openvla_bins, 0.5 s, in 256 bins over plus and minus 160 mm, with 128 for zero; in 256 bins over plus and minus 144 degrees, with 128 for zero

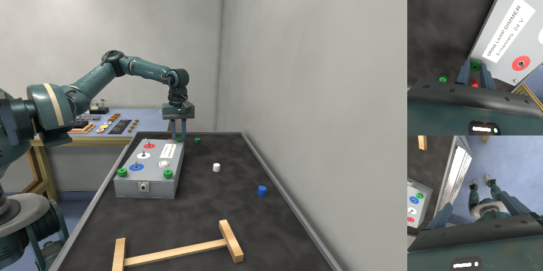R -391 19 344, -3 93 37, -71 24 -66, 110. L -92 2 781, -3 93 38, -98 6 -21, 23. Base. Camera 1457, 3 -93 -37

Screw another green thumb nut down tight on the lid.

128 128 128 128 128 128 255 128 128 128 127 177 148 27 128 128 128
